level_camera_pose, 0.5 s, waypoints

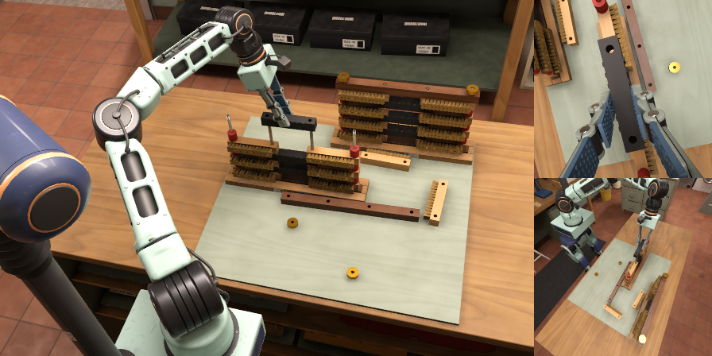R -71 1028 1074, 30 95 -8, -27 0 -96, 23. Base. Camera 2131, -8 76 65, 99 11 0
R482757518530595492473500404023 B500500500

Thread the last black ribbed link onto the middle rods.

R482761520530595492473500404000
